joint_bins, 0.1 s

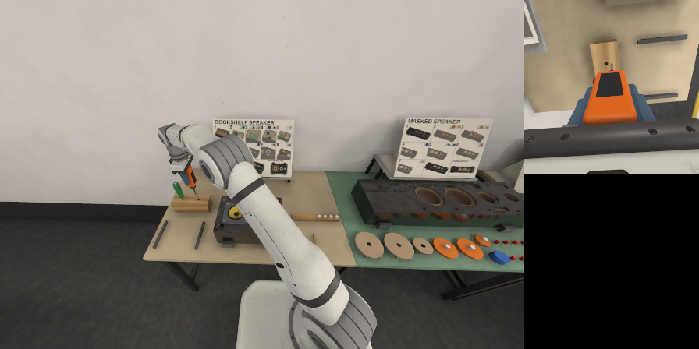R joints -46 51 59 0 69 -44, 548 503 253, 1 1 -100, -100 1 -1, 42. Torso joints 541. Base. Head 2 44. Camera 6 154 816, 71 2 -70, 4 -100 0

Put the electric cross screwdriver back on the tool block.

128 131 126 128 127 128 74 128 128 128 128 128 128
